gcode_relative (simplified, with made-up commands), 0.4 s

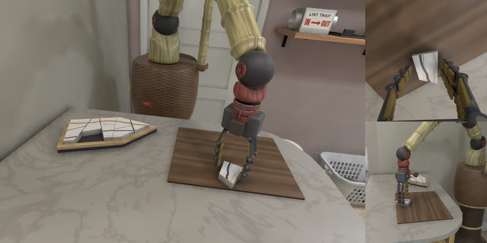R 548 493 47, 0 0 -100, 20 98 0, 68. Base. Camera 1044 516 432, -82 -30 -48, -39 92 9

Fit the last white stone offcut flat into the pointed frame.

G91 G1 X0.0 Y0.7 Z-0.6
